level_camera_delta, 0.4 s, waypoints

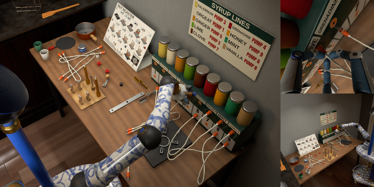R 243 1161 970, 47 81 35, -64 59 -50, 12, tips 0 -15 131, 12 6 132, -12 6 132. Base. Camera 1324, 0 76 65, 100 0 0

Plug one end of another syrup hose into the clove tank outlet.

R490485495500500500509t500497502i504503501m496504501 B500500500
